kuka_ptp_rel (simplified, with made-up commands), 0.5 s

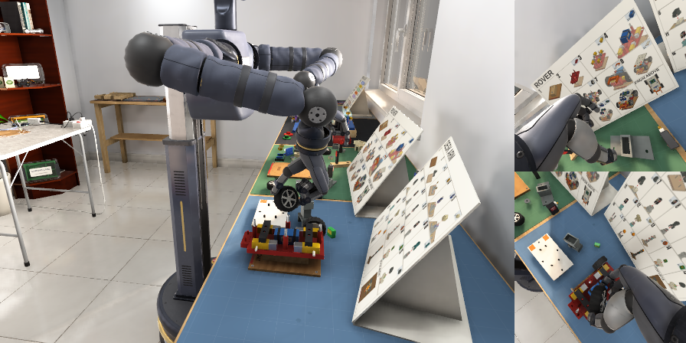R joints 55 97 -70 104 106 -78 -11, 302 -475 912, -64 6 -76, 73 35 -59, 32, tips 14 15 124, 16 78 125, 6 45 63, -10 43 56, -22 42 51. L joints 90 16 -103 126 49 -96 117, 411 1 918, 0 0 -100, -100 -9 0, 53, tips 15 0 124, 15 -93 125, 6 -44 74, -10 -40 66, -22 -39 59. Torso joints 680. Base. Camera 359 -1178 1216, -16 93 -33, 99 17 0

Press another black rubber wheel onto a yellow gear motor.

R: PTP_REL {A1 0.27, A2 2.67, A3 -6.52, A4 -11.88, A5 12.04, A6 -1.44, A7 1.21}
R: GRIP(16.6)
